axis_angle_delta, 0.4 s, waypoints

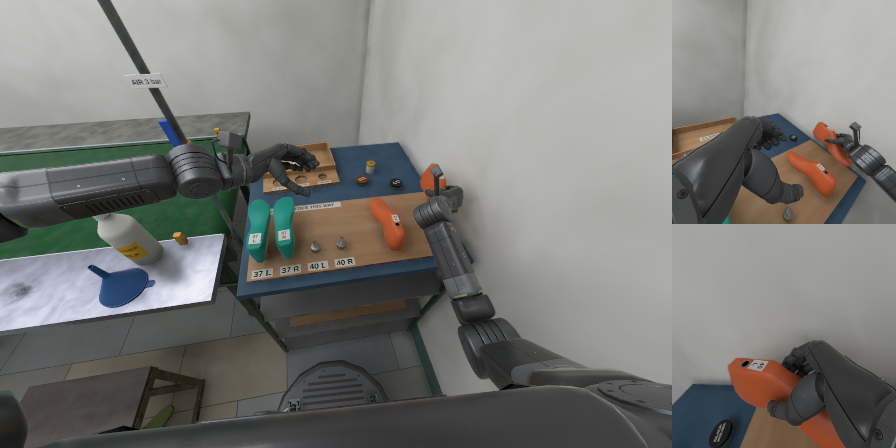R 606 -393 956, 85 -4 -53, -1 -100 7, 46, tips 15 15 125, 20 76 125, 4 77 125, -13 76 122, -28 75 109. L 487 20 1132, -6 -78 -62, -95 24 -21, 70, tips 15 -5 125, 21 -89 126, 4 -89 125, -13 -90 122, -28 -91 108. Base. Head -5 50. Camera 72 -7 1455, 64 -5 -77, -8 -100 0

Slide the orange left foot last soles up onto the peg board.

right position: 1.5 4.1 2.3; rotation: 0.37 -0.65 0.66 18.0; gripper: 3.2; thumb: 0.2 3.5 -0.9; index: 0.0 -1.7 -0.3; middle: 0.0 -1.0 -0.2; ring: 0.0 -0.5 -0.1; little: 0.2 -0.3 0.0
left position: -0.2 -0.6 0.0; rotation: 0.71 0.02 -0.70 0.7; thumb: 0.0 0.0 0.0; index: 0.0 0.1 0.0; middle: 0.0 0.0 0.0; ring: 0.0 0.0 0.0; little: 0.0 0.1 0.0
base: 0.0 0.0 0.0
